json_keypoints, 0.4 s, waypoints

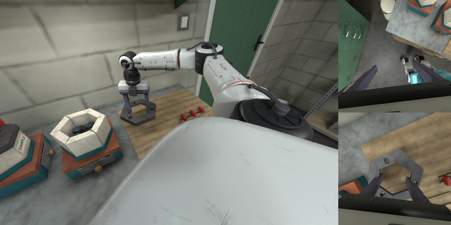R 491 -456 909, 0 0 -100, -87 -49 0, 81. L 349 309 1256, 0 0 -100, 0 -100 0, 128. Base. Head -62 41. Camera 111 -75 1350, 35 -66 -66, -88 -47 0
{"right": {"points": [491.4, -456.0, 1028.6, 535.2, -431.2, 908.5, 447.1, -480.6, 908.7]}, "left": {"points": [348.7, 309.1, 1375.6, 348.6, 235.2, 1255.5, 348.5, 383.2, 1255.7]}, "base": [0.0, 0.0, 0.000], "head": [-1.083, 0.721]}

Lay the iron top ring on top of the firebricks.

{"right": {"points": [503.4, -416.4, 1122.2, 555.6, -386.9, 1002.2, 451.3, -445.5, 1002.1]}, "left": {"points": [347.5, 310.3, 1375.3, 347.5, 236.3, 1255.4, 347.5, 384.3, 1255.3]}}
